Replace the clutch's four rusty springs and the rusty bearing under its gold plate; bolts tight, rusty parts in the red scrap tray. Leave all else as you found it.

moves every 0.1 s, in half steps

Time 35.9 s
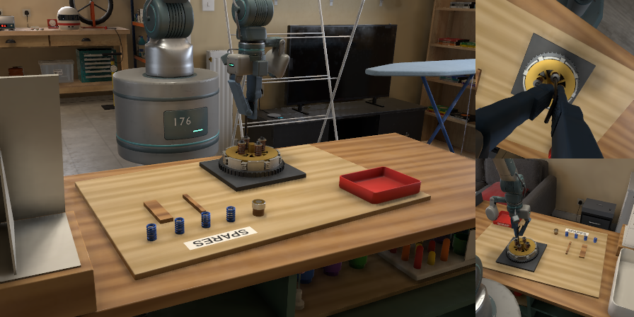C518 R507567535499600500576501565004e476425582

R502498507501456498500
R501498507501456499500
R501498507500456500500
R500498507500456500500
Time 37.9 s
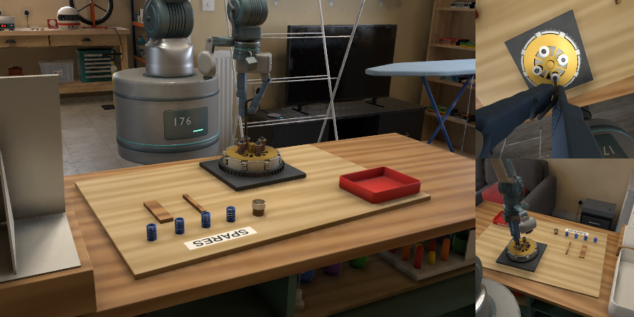C518 R504567540501600500400501507004e474423584

R492498499500408502500
R494498499500438502500
R499498502500494500500
R502498505499544497500
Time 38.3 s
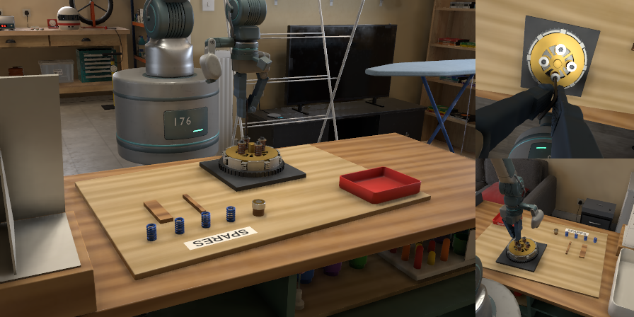C518 R503567539500600500406500465004e474423583

R505498504501562498500
R505496503500560500500
R504490502500546500500
R502486502500534500500
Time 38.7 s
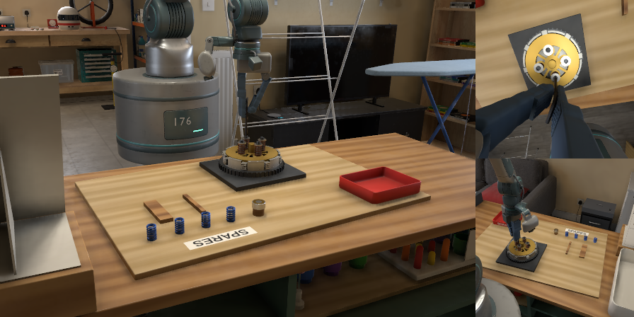C518 R504567540500600500400500507004e474423584

R502486502500554500500
R506492501500584500500
R510498499500600498500
R509500496499606498500
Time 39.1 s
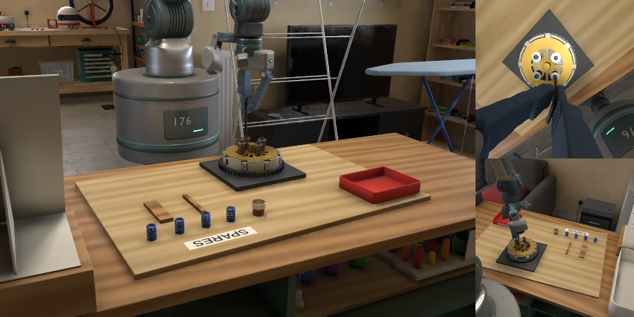C518 R506565539500600500419500559004e475422585

R506498495502608499500
R504498496501608499500
R502498492500608500500
R501496490500608500500
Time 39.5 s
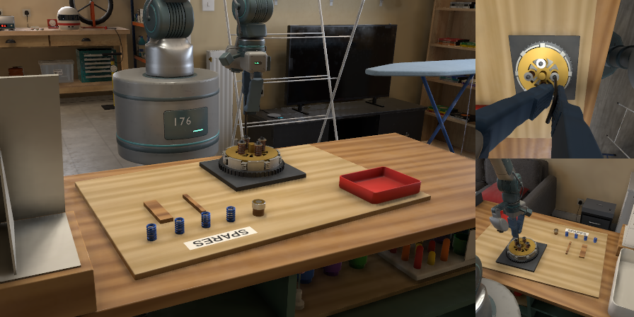C518 R507565538500600500488500599004e475423584

R499496490500610498500
R497498492500610498500
R496498493500608500500
R494498494500608500500
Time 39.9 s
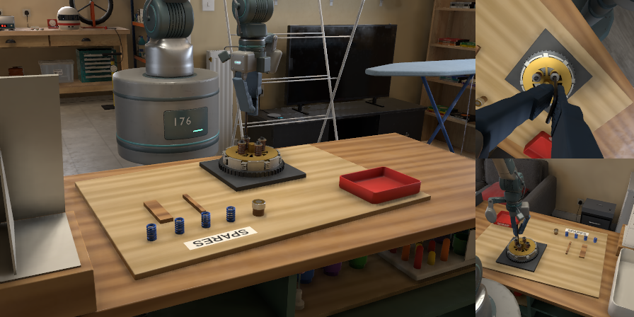C518 R507565536500600500565500576004e475424583

R492498494499610498500
R491498495498610499500
R490498497500610500500
R488498499500608500500
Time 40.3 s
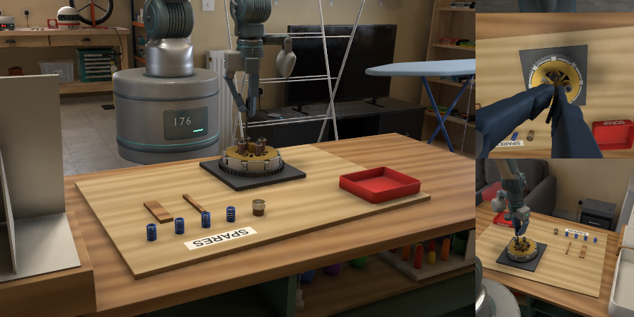C518 R505565534500600500600500503004e475424582

R488498502500608500500
R489496504500608498500
R490496506499608498500
R490498507500610500500
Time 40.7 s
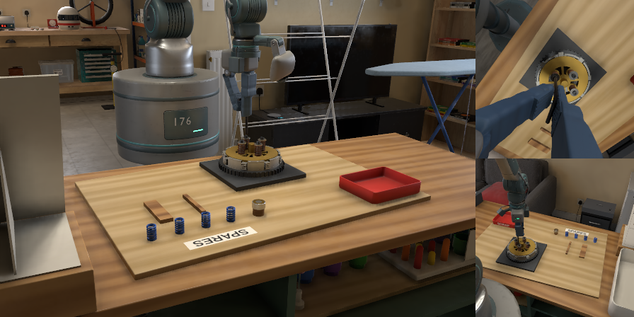C518 R503565535500600500570500429004e473423582

R491498508499610501500
R493498510500608500500
R498498512500608500500
R498498512500604500500
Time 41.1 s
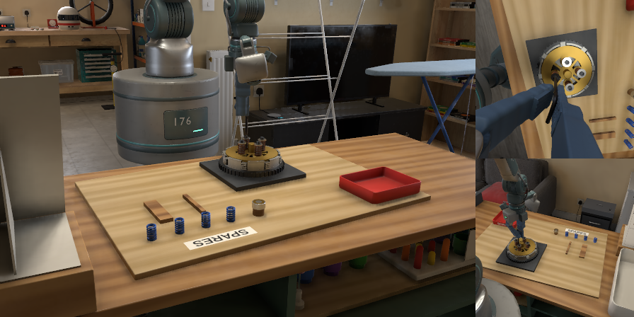C518 R502565536500600500495500400004e473423583

R498498510500586500500
R500496508500564500500
R500498504500534500500
R499498503500510500500
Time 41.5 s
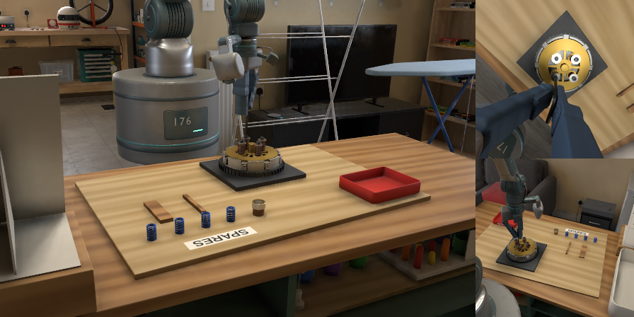C518 R502565538500600500449500414004e473422584

R498498501500502500500
hold
hold
R498500504
R498504504
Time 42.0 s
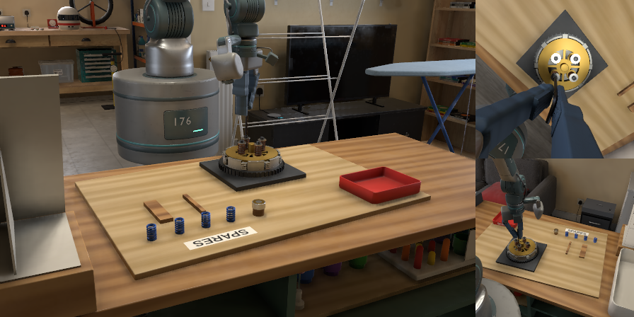C518 R502565538500600500448500414004e473422584

R499508503
R498508501
hold
R499500503
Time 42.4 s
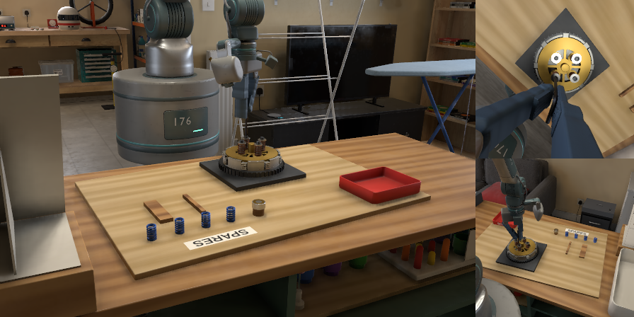C518 R502567538500600500448500414004e474423583

hold
hold
R497500499500470500500
R497500495500438500500
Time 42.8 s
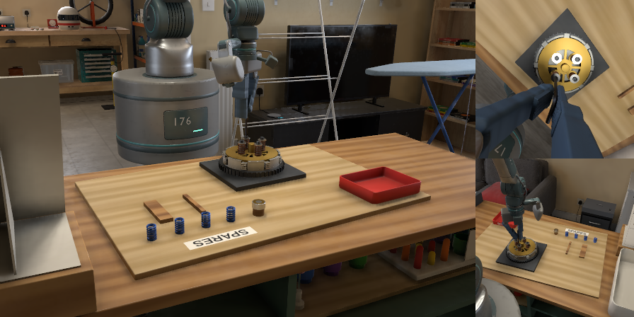C518 R502567538500600500456500410004e474423583

R498500492500412500500
R499500492501394502500
R503500492500386500500
R505500492500386500500
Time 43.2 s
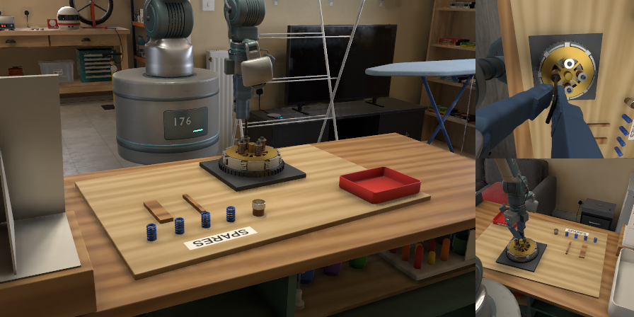C518 R502567535500600500528501404004e474424581

R506500493500386500500
R507500495500386500500
R510500498500384500500
R510498500500384500500
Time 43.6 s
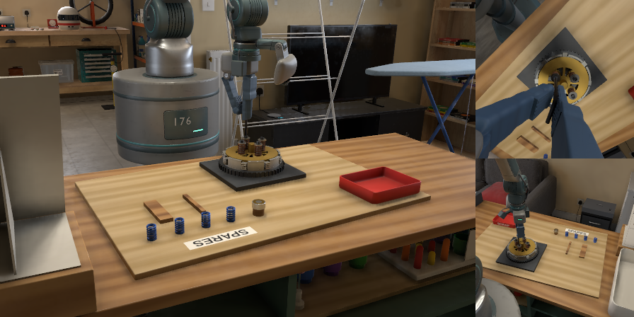C518 R504567534499600500591501459004e475424581

R510498502500386500500
R509500504500388500500
R510498506500388500500
R508498508502388500500
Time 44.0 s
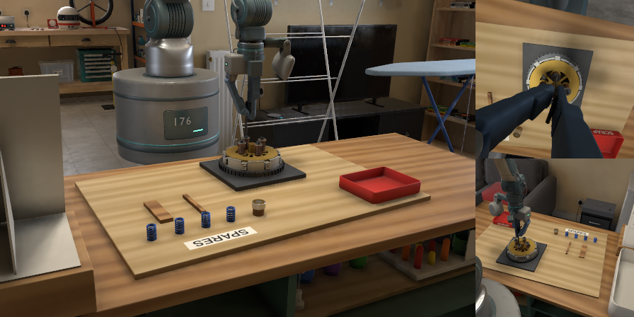C518 R506567534499600499591501542004e476425581

R507498510502388501500
R504498511500386500500
R503498513500386500500
R500498513500386500500
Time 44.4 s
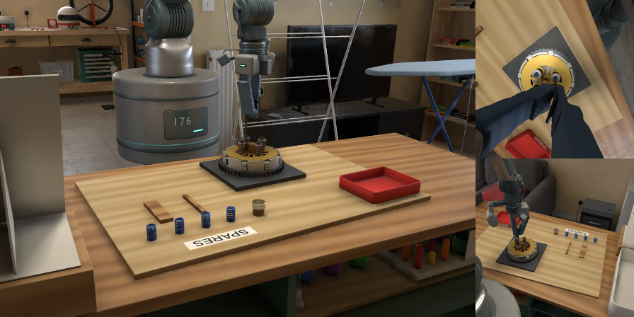C518 R507567536500600499528501596004e476424582

R498498513502386499500
R495498512502386500500
R494498511500386502500
R492498510499386502500
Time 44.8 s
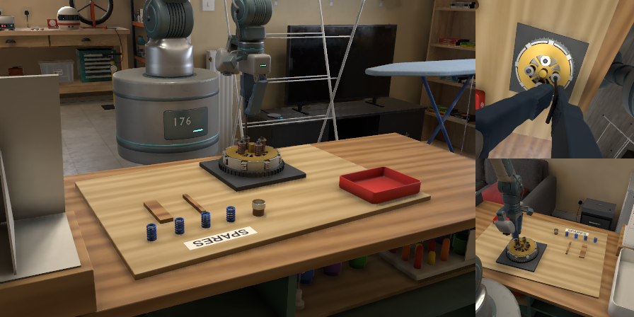C518 R507567539500600500445500583004e476424583

R490498508500388500500
R489498505500388500500
R489498505500386500500
R488498502499388503500
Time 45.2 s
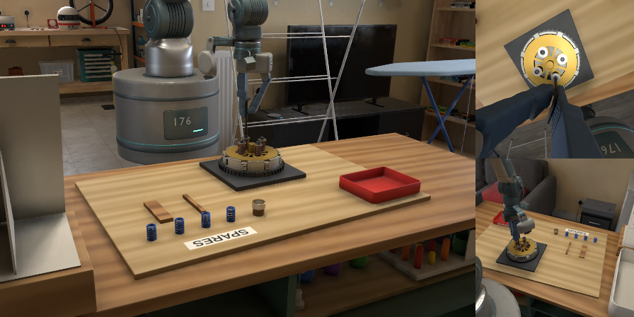C518 R504567540501600500401501513004e475423584

R490498501500408502500
R492498499500436500500
R496492501
R499486504500510500500
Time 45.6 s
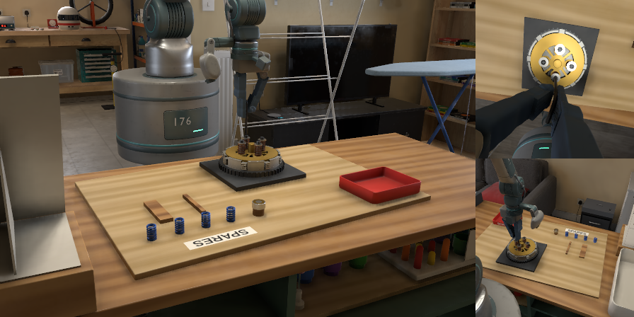C518 R503567539500600500406501465004e474423584

R505486504500554500500
R509492503500588500500
R510498502500604500500
R510498500500608500500
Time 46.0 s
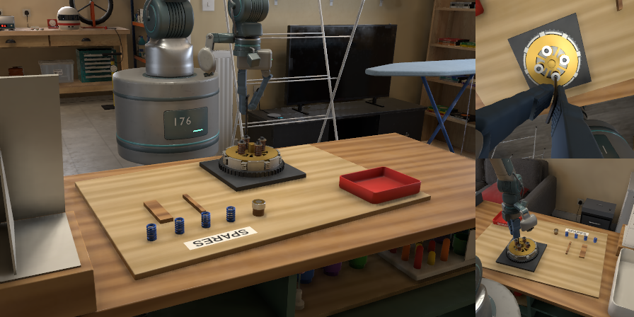C518 R505565540500600500402500521004e474422585

R510498498500612500500
R509498496500612500500
R506498495499612498500
R504498493500612497500
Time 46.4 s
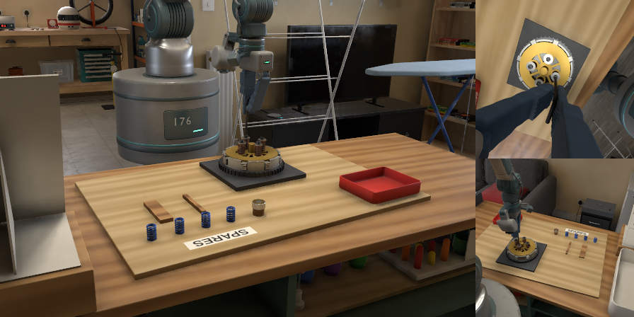C518 R507565539500600500451500587004e475423584

R503496490501610498500
R501498490500610500500
R499498490500610500500
R497498490500610498500
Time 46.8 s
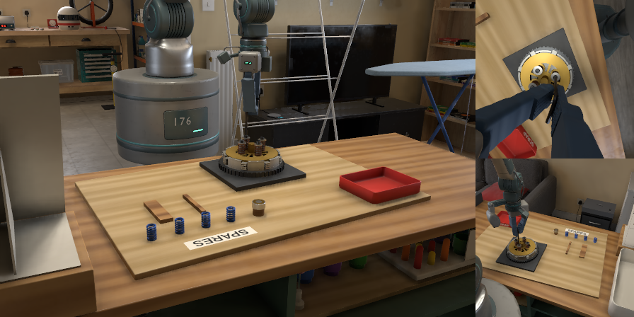C518 R507565536500600500532500595004e476424583

R493498492499610498500
R491498493500612500500
R490498495500612500500
R489498495498612499500
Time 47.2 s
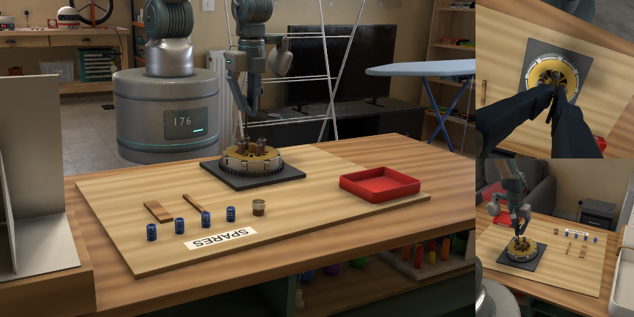C518 R506565534500600500592500539004e475424582

R487496499498612499500
R487496502500612500500
R488498502500610500500
R489498505500610498500
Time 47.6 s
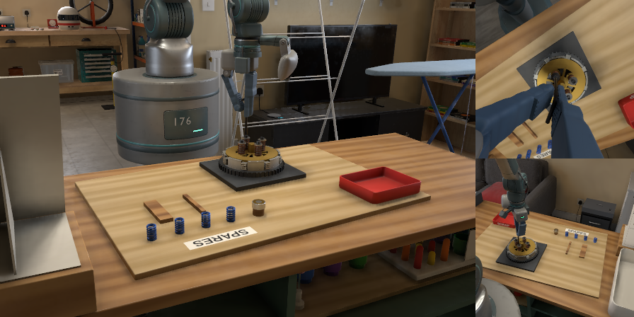C518 R504565534500600500590501457004e474424582

R488498508499610498500
R490498510500610500500
R492498512500612500500
R496496511500610500500
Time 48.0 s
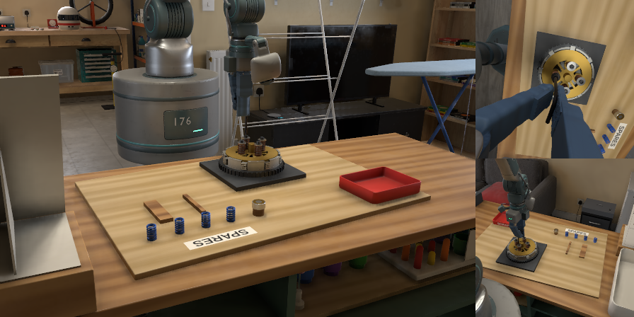C518 R502565536500600500528500404004e473423583

R497496510500590500500
R497498510500564500500
R498498506500534500500
hold
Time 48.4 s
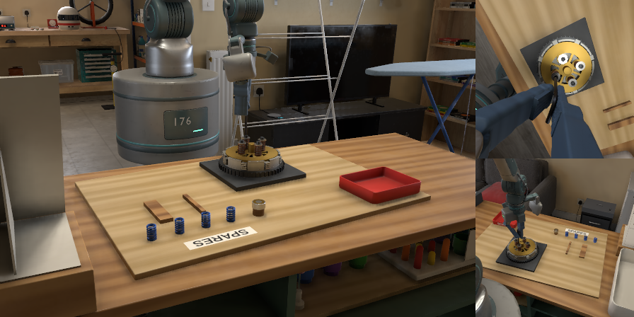C518 R501565537500600500478500402004e473422584

R500498502500502500500
hold
hold
R498500502
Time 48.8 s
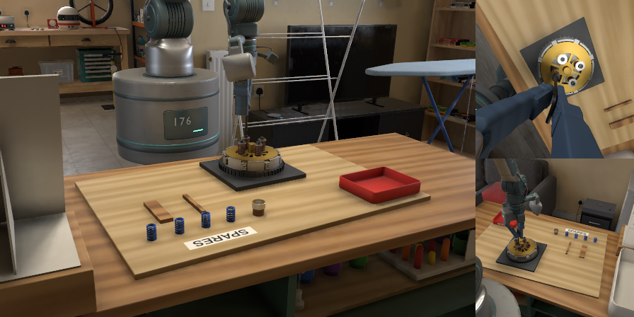C518 R502565537500600500477500403004e473422584

R498504502
R498508500
R498508500
R498506502
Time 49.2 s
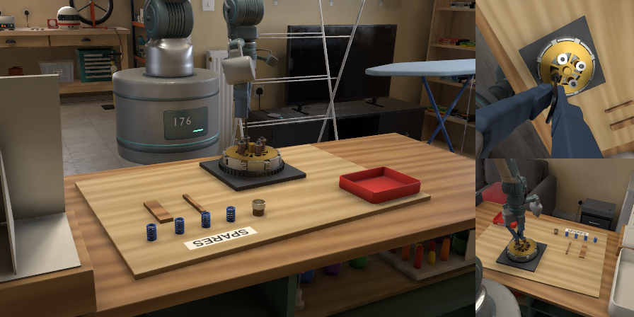C518 R501567537500600500477500403004e473423582

hold
hold
R500500500500472500500
R501500496500442500500
R501500494500418500500
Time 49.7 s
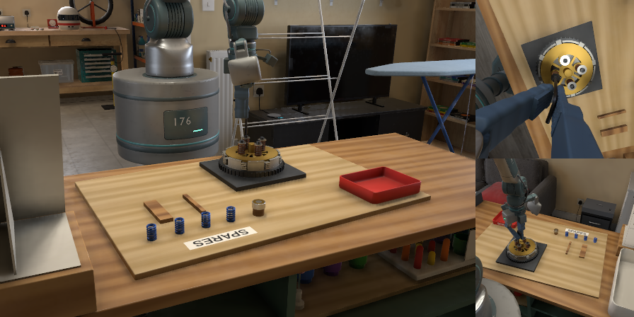C518 R502567536500600500498500400004e473423582

R504500492500402500500
R505500493500394500500
R506500494500392500500
R509500496500392500500
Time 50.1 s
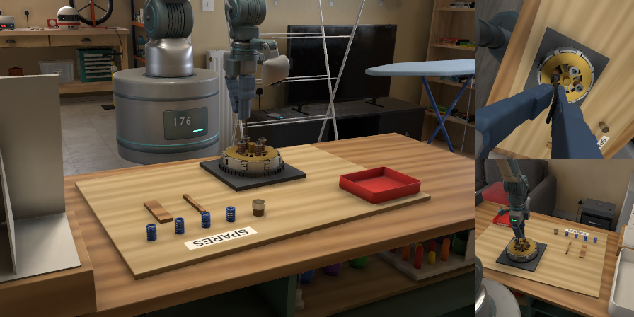C518 R503567534500600500568501427004e474424581

R510500498500392500500
R510500500500390500500
R510500502500390500500
R511500504500390500500
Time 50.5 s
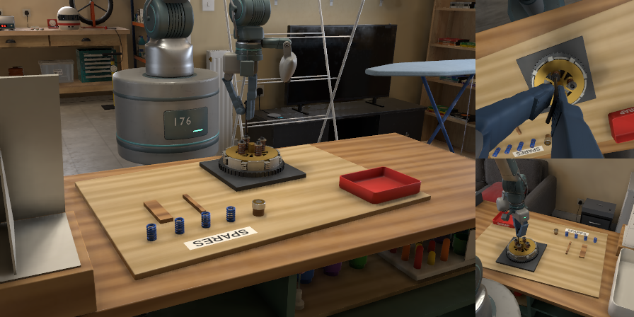C518 R505567534499600500600501499004e475425581

R510500506502392500500
R509500508502392500500
R507500509501392498500
R505500511501392498500
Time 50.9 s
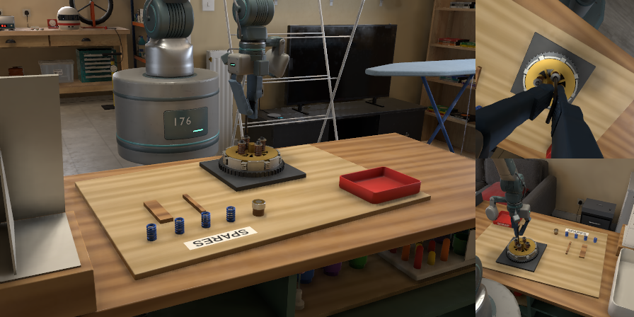C518 R507567535500600500570500572004e476425582

R504500513500392500500
R501500513500392500500
R501500513500390500500
R498498512500390500500
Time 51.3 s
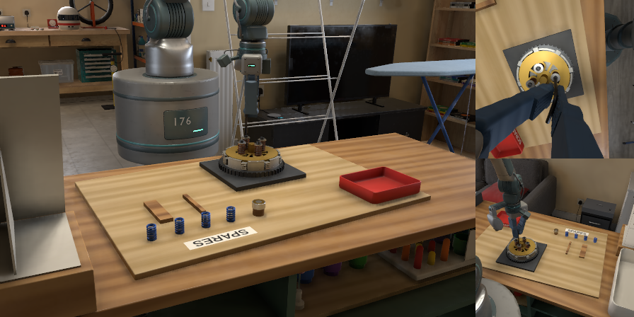C518 R507567537500600500496500600004e476424583

R495498512500392500500
R493498511502392500500
R491498509502390501500
R491498508500392500500
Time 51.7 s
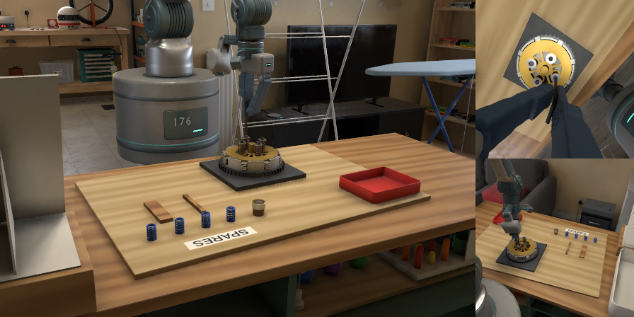C518 R506567539500600500424500565004e476423584

R490498506500394500500
R489498504500394500500
R490498501500396500500
R492498501500414500500
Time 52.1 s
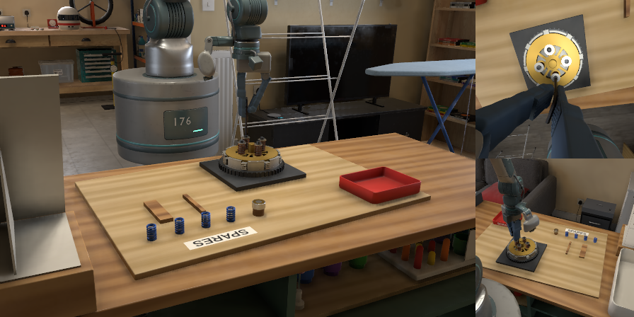C518 R504567540500600500400500491004e474423584

R494498501500440500500
R498492501500476500500
R501486504500510500500
R505486504500554500500
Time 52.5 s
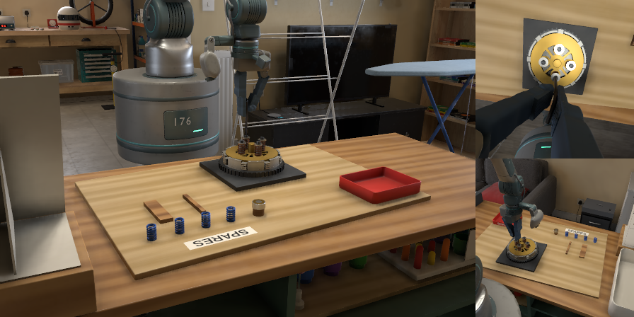C518 R503566539500600500405500470004e474422585

R507492504500588500500
R510498502500604500500
R512498500500608500500
R510498498500612498500
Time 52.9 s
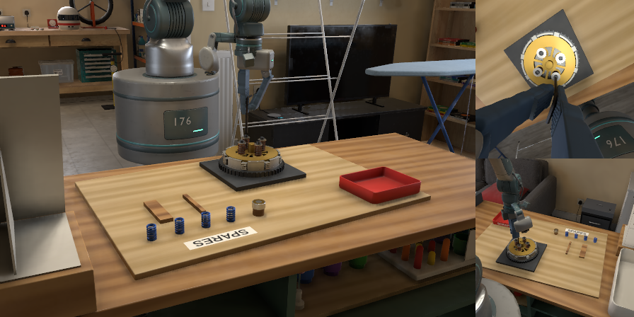C518 R506565540500600500409500542004e475422585

R507498497499612498500
R505498494500612500500
R505498491500612500500
R503498490501610498500
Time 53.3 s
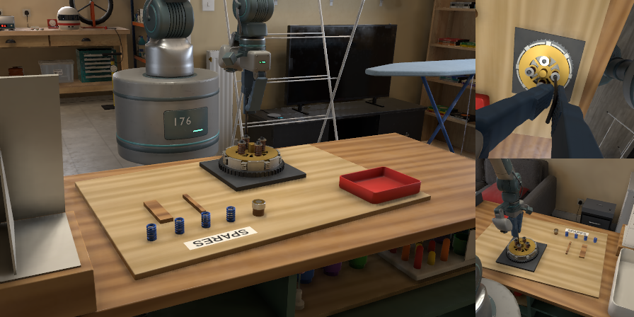C518 R507565538500600500471500596004e476423584

R501498490501610498500
R499498490500610498500
R497498490500610500500
R493496492500610500500
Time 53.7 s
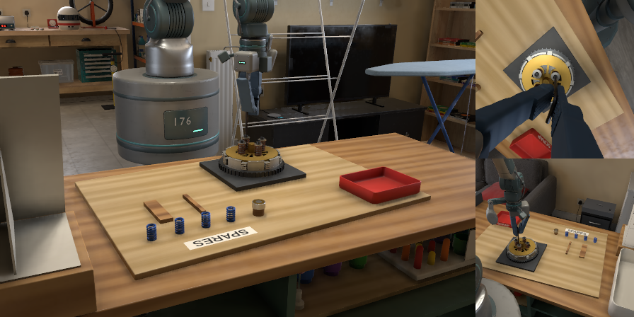C518 R507565536500600500552500586004e476424583

R491496493500612500500
R490498495499612499500
R488498496498612499500
R487498499500612500500
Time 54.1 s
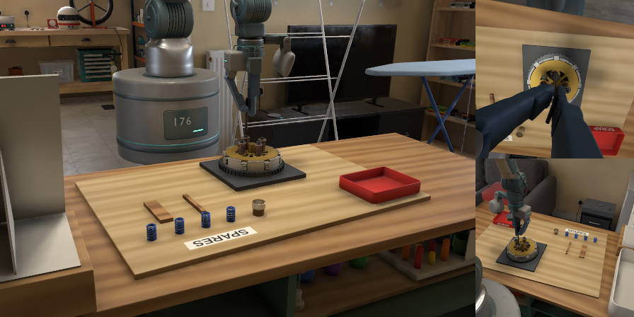C518 R505565534500600500598500518004e475424582

R488498500500612500500
R488498502500610500500
R489496505500610500500
R489498510499610498500
